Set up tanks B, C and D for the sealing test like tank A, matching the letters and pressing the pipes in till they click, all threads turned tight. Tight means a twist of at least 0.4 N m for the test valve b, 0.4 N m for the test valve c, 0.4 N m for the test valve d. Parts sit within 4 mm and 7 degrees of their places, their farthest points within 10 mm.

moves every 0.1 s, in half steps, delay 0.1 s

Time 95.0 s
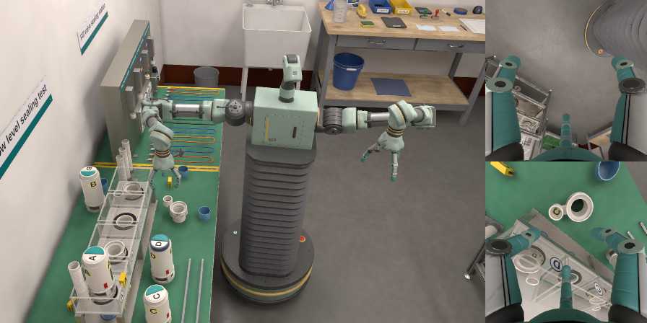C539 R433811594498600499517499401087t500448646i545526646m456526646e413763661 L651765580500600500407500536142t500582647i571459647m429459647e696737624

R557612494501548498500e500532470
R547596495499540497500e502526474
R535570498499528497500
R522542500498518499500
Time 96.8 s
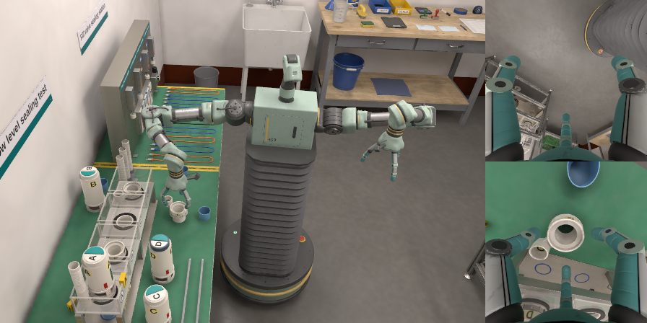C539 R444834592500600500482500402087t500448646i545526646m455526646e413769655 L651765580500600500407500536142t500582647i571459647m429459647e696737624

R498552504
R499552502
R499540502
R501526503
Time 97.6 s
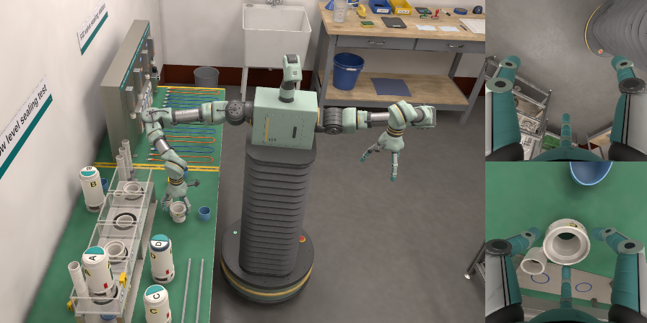C539 R444844592500600500483500402087t500448646i545526646m456526646e413772654 L651765580500600500407500536142t500582647i571459647m429459647e696737624

R500500500t500512496i491495496m509494496
Rt500513499i483491498m516490498
Rt500502501i498499501m502499501
Rt500507499i491495499m509495499
Rt500518495i479488493m521489493
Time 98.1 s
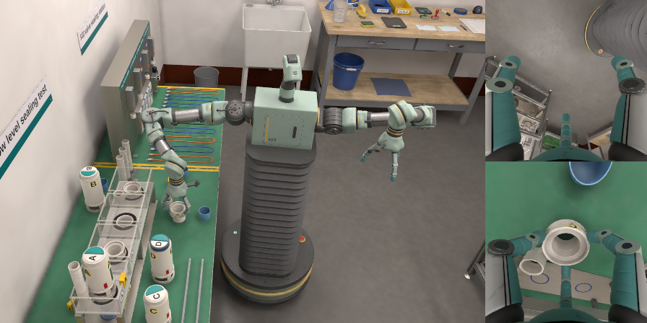C539 R444844592500600500483500402072t500456646i538522645m462521645e413772654 L651765580500600500407500536142t500582647i571459647m429459647e696737624

Rt500531489i464479483m535480483
Rt500539482i455474472m544475472
R501496503t500537484i457475474m542476475
Rt500534486i460476477m539477478
Rt500531488i462476480m537478481
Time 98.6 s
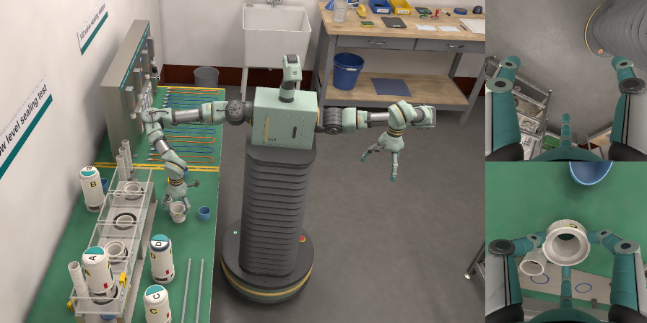C539 R444844592500600500483500402068t500459644i537522645m464521644e413772654 L651765580500600500407500536142t500582647i571459647m429459647e696737624

Rt500530489i464477481m535479482
Rt500528490i465478483m534480484
R499488502t500527491i466479484m533480485
R499474502i467480484m532481485
R502452488500496500500i467480485m532481486
R508430463500488500500t500526491m531481486
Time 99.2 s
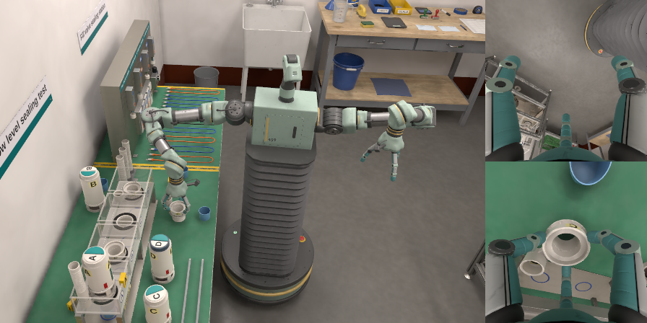C539 R444843592500600500483500402068t500458644i537522645m464521644e413772654 L651765580500600500407500536142t500582647i571459647m429459647e696737624

R511414431500476500500i468480485
R512408403500466500500
R509404387500458500500
R503402382500452500500
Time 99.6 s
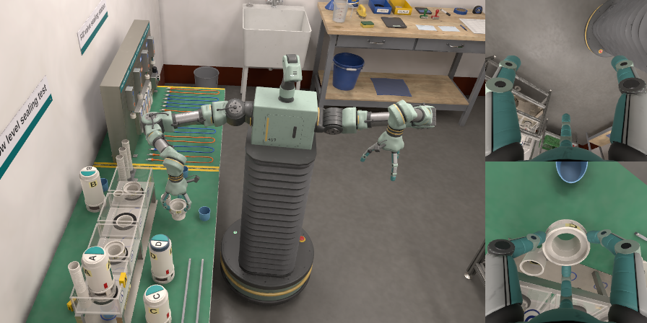C539 R445831582500600500495500400068t500458644i537522645m464521644e414773647 L651765580500600500407500536142t500582647i571459647m429459647e696737624

R496400385499448502500
R488398392499446502500
R481396402499446502500
R473396414500446500500
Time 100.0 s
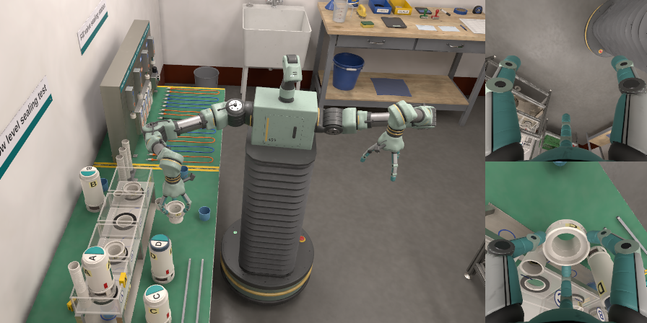C539 R445816564500600500522500402068t500458644i537522645m464521644e419773630 L651765580500600500407500536142t500582647i571459647m429459647e696737624

R464398425498446499500t500526492m530482487e530450430
R455402439498446499500e526438441 Le499500497
R446406452497446501500e523432456
R437412465499446502500e520434465
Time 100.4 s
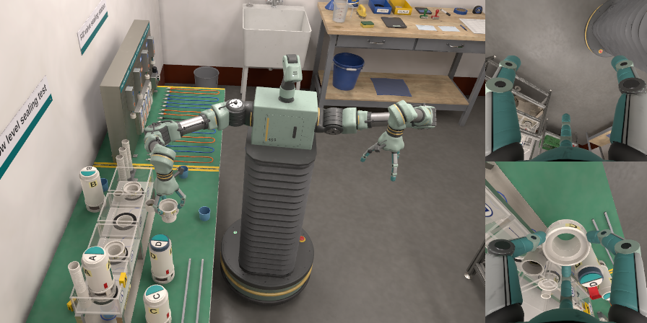C539 R439801552501600500549500413068t500458644i537522645m464521644e423766618 L651765580500600500407500536142t500582647i571459647m429459647e696737624

R427422480499446502500e515438481
R419436492499446502500e510444489
R410452505499446502500e504458500
R401468517499446502500e500472504
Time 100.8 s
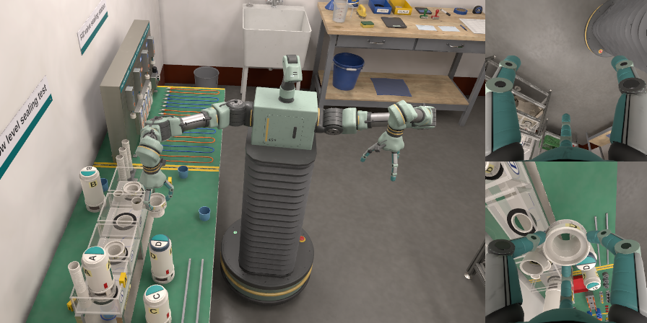C539 R428790548501600500571500430068t500458644i537522645m464521644e426756614 L651765580500600500407500536142t500582647i571459647m429459647e696737624

R393482528499446502500e495484513
R386494538499446502500e493498514
R381510547499448502500e489508517
R379528555500450500500e489524517
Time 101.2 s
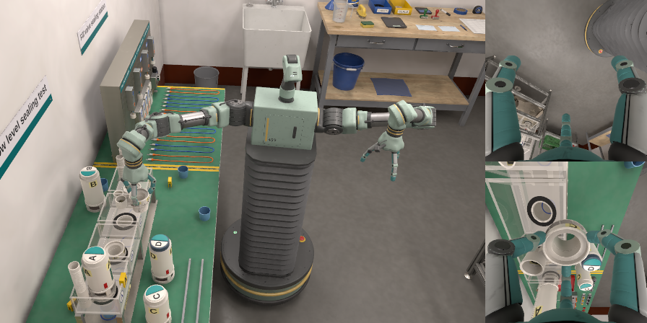C539 R412787552500600500588500453068t500458644i537522645m464521644e425752616 L651765580500600500407500536142t500582647i571459647m429459647e696737624

R398556549500458500500
R431586534
R464598517
R487588504
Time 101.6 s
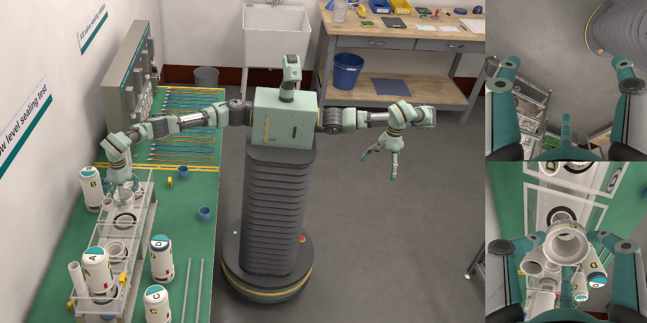C539 R397797558501600500596499472068t500458644i537521645m464521644e423757619 L651765580500600500407500536142t500582647i571459647m429459647e696737624

R496564500
R500538500
R502520501
R501508503
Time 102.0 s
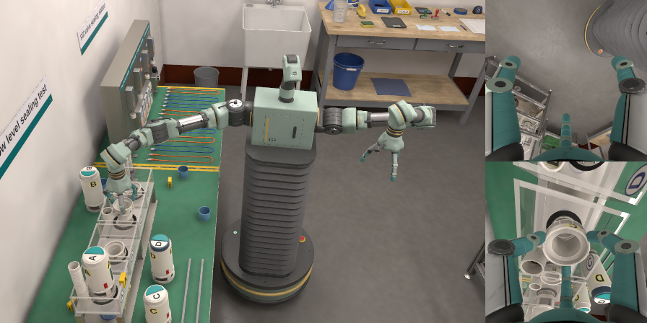C539 R395808558501600500596500473068t500458644i537522645m464521644e422764621 L651765580500600500407500536142t500582647i571459647m429459647e696737624

hold
hold
hold
hold
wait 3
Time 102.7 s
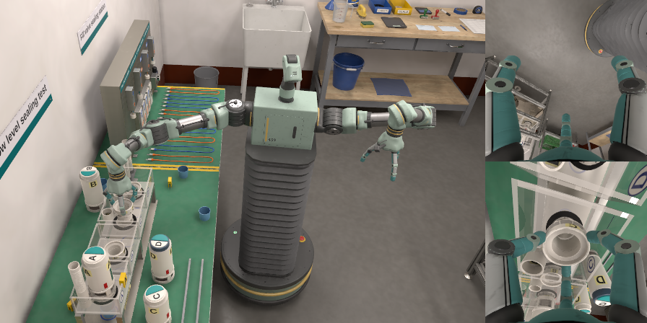C539 R395808558500600500596500473068t500458644i537522645m464521644e422764621 L651765580500600500407500536142t500582647i571459647m429459647e696737624

hold
R504494502
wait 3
R500502500
R499510497499498502500
R497516496
R497520496
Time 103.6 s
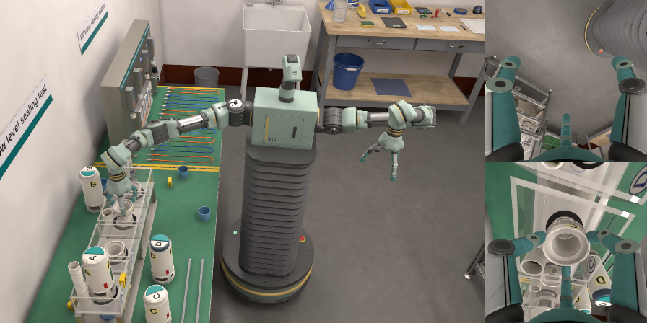C539 R395810557500600500596500474068t500458644i537522645m464521644e422765621 L651765580500600500407500536142t500582647i571459647m429459647e696737624

R498522499
R500524500
R501530503
R501534503
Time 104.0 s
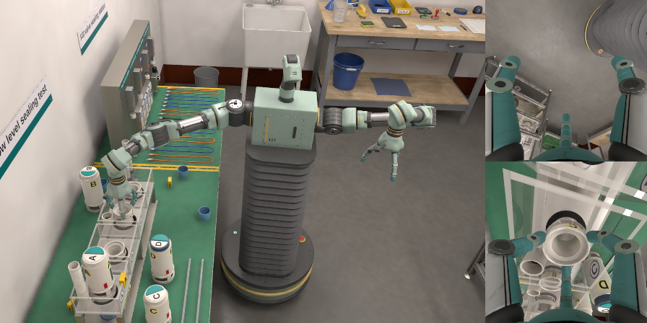C539 R395813557500600500597500474068t500458644i537522645m464521644e422767621 L651765580500600500407500536142t500582647i571459647m429459647e696737624

R501538503i469479485m531482487
R501538503
R501534503
R501528503
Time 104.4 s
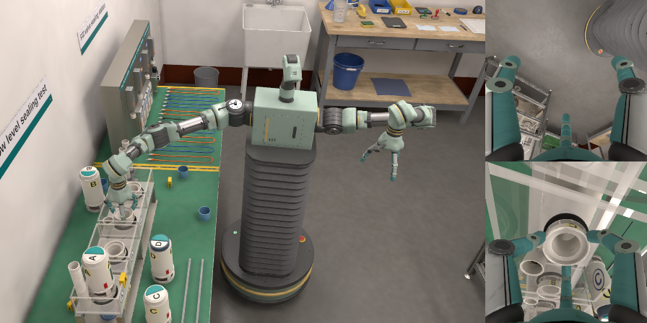C539 R395819556500600500597500474068t500458644i537521645m464521644e422769621 L651765580500600500407500536142t500582647i571459647m429459647e696737624

hold
hold
R501502503
hold
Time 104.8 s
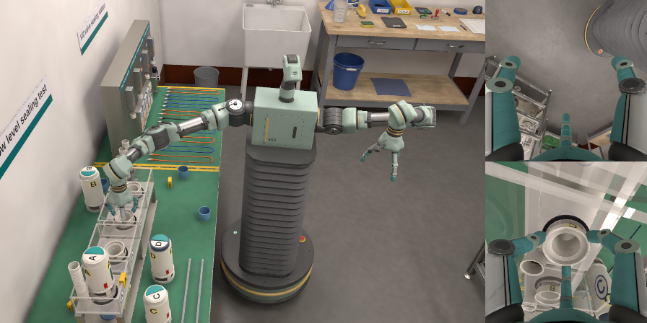C539 R395822556500600500596500474070t500457645i538521645m464521645e422771621 L651765580500600500407500536142t500582647i571459647m429459647e696737624

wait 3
Rt500514497i483489495m516490495
Rt500499500i500500501m501500500
Rt500499502i501501502m499501502
Rt500498502i502501502m498501502
Rt500497501i502501501m498501501
Ri502501501m498501501
Rt500497500i502501500
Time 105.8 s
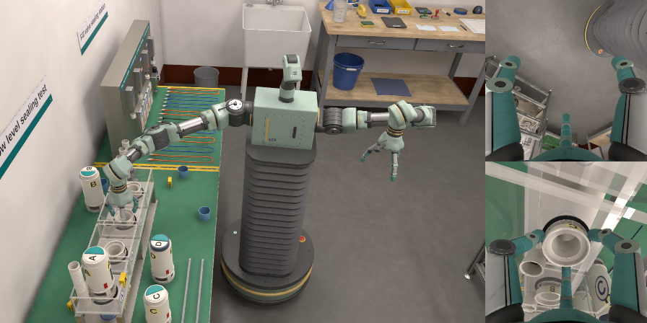C539 R395823556500600500596500474076t500454646i541523647m461523646e422771621 L651765580500600500407500536142t500582647i571459647m429459647e696737624

hold
R501488503
R501472503
R501446503
R501416503t500499500
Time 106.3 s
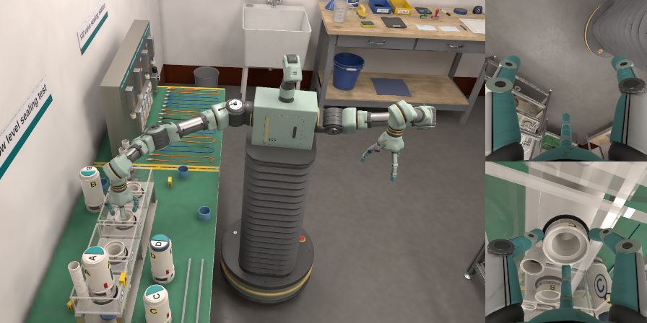C539 R395821556500600500597500474079t500452646i542524647m460524647e422771621 L651765580500600500407500536142t500582647i571459647m429459647e696737624

R494400512m499500500
R477396527
R453410548t500505499i495498499m504497497
R431430568
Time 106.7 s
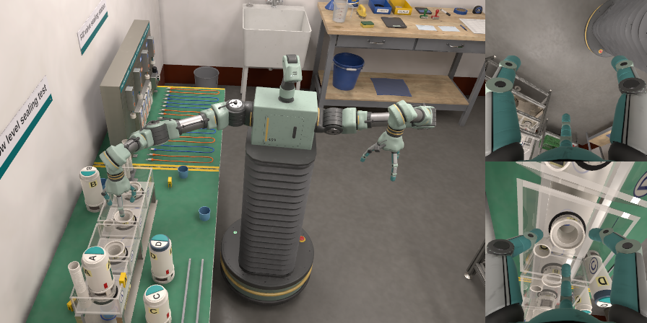C539 R393807558500600500596500474080t500452646i542524647m459523647e422765621 L651765580500600500407500536142t500582647i571459647m429459647e696737624

R426452574t500505499i495498499m504498497
R430468570t500503500m502499500
R447480554t500511498i487493497m511494498
R470486532t500503497i498499497m501499499
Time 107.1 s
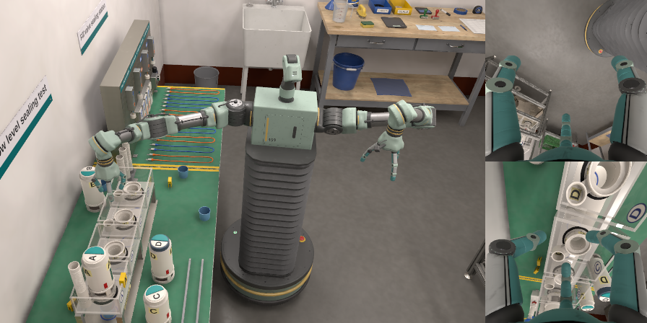C539 R382800568500600500596500474068t500458646i537521645m464521644e420760624 L651765580500600500407500536142t500582647i571459647m429459647e696737624

Rt500510498i487492497m513493496
Rt500496499i505502499m495503500
Rm495503500
Ri507504500
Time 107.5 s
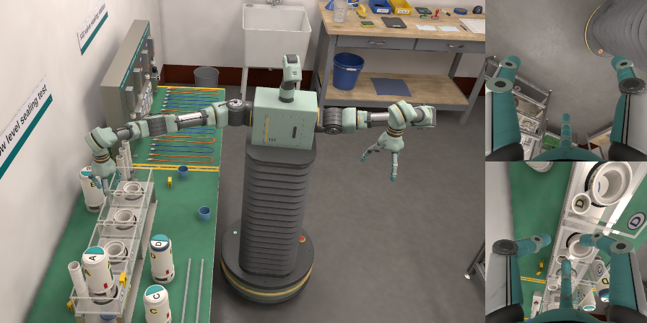C539 R379799571500600500597500474058t500461643i532518643m468518643e420759625 L651765580500600500407500536142t500582647i571459647m429459647e696737624

Rt500498499
Rt500498501i503502501m497502501
Rt500488504i511506504m490506504
Rt500473506i523514506m477513506
Rt500466503i530518503m469517503
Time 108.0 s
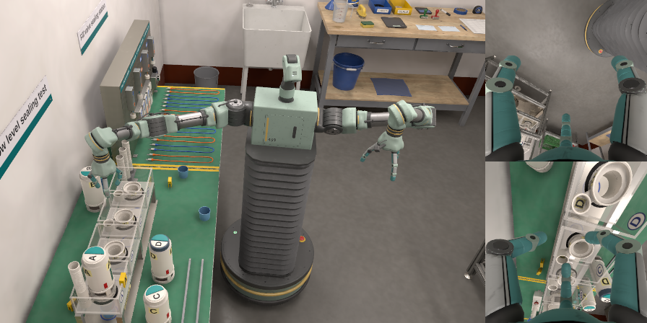C539 R379799571500600500597500474071t500456644i538521644m462522644e420759625 L651765580500600500407500536142t500582647i571459647m429459647e696737624

Rt500472500i526515500m474515500
Rt500484498i515509498
hold
Rt500498499
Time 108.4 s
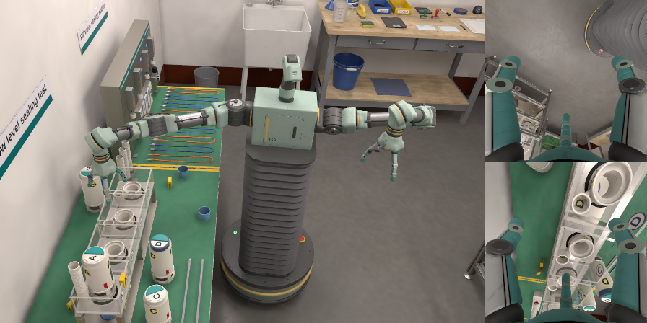C539 R379799571500600500597500474142t500419647i570541647m430540647e420759625 L651765580500600500407500536142t500582647i571459647m429459647e696737624

hold
B500500495
B500500482
B501501464
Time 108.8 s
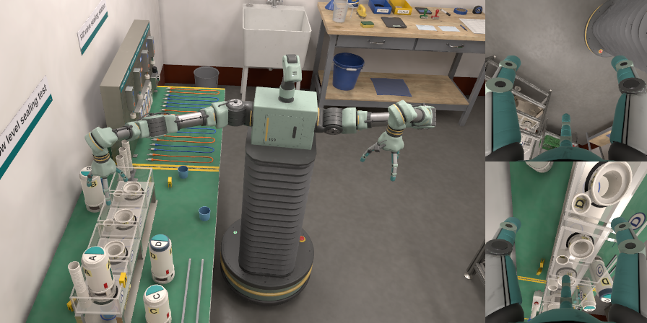C539 R379799571500600500596500474142t500418646i570541647m429541647e420759625 L650765579500600500407500536142t500582647i571459647m429459647e696737623

R500498504 B502501447
B502501438
B502501437
B501501444
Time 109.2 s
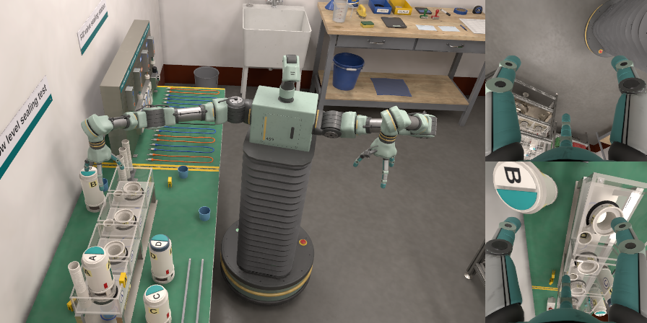C539 R368799596500600500592500461142t500418646i570541647m429541647e416759644 L639765567500600500412500548142t500582647i571459647m429459647e689737605

B501500457
B500500476
hold
R504496500
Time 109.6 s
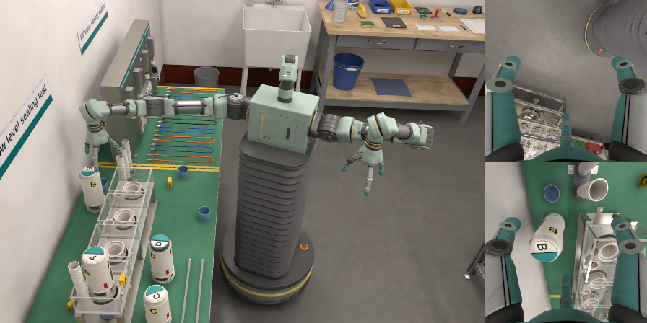C539 R361799620500600500586500450142t500418646i570541647m429541647e415759662 L625765558500600500419500559142t500582647i571459647m429459647e681737589

hold
hold
hold
hold
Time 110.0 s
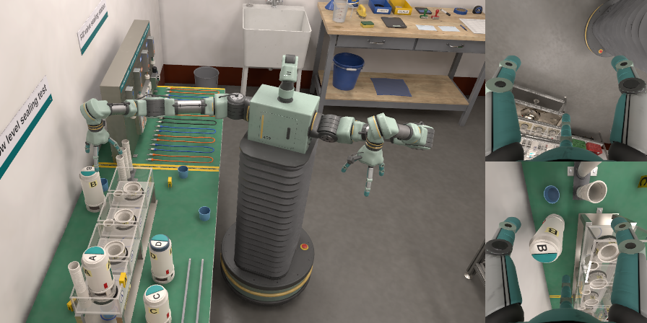C539 R361799620500600500586500450142t500418646i570541647m429541647e415759662 L626765558500600500419500559142t500582647i571459647m429459647e681737589

Rt500506501i496498500m504498500
Rt500513501i490494500m510494500
Rt500511500
Rt500504501i494496502m507496502
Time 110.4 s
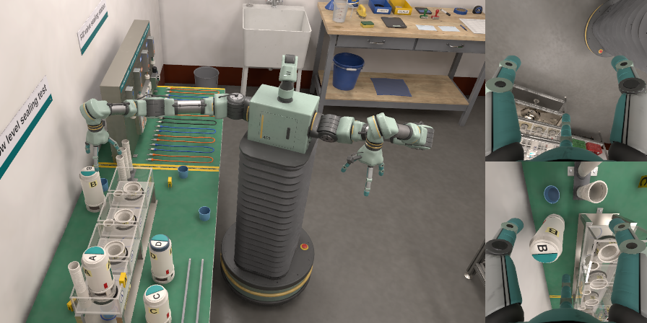C539 R361799620500600500586500450131t500427648i563537648m436537647e415759662 L626765558500600500419500559142t500582647i571459647m429459647e681737589

Rt500522502i470482502m530482502
Rt500499499i499499499m501499499
Rt500497498
Rt500504499i496498499m504498499
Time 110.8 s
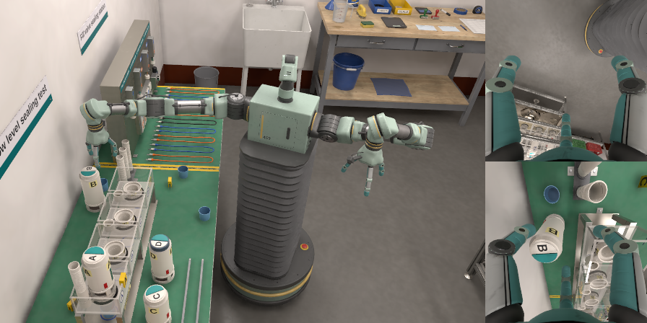C539 R361799620500600500586500450094t500441649i546526650m454526650e415759662 L626765558500600500419500559142t500582647i571459647m429459647e681737589

R503498504499498502500t500501499i500500498m501500498
R497500514497492505500t500509499i493496499m507496499
R490504524493482510500t500511499i494497499m507496499
R482508540490472515500i491495499m509495499
